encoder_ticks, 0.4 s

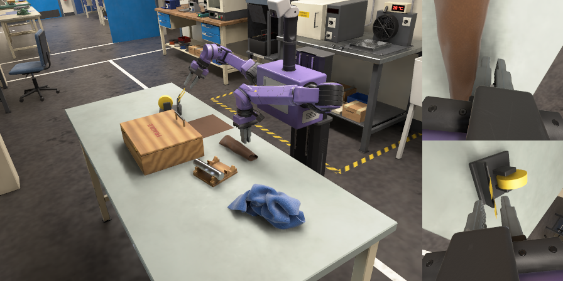R joints 151 80 60 133 -60 -116 19, 447 -335 1039, 57 -25 -79, 72 -31 62, 25. L joints 131 49 62 120 -36 -98 4, 417 165 918, 0 0 -100, -100 -3 0, 10. Torso joints 625. Base. Camera 1118 1264 1644, -38 -79 -48, -88 47 -8
3766,2954,2732,3556,1361,728,2264,25,3533,2603,2749,3410,1638,936,2094,10,625,0,0,2048

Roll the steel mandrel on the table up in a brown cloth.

3767,2954,2733,3554,1363,727,2264,25,3504,2611,2752,3425,1603,952,2100,10,623,0,0,2048
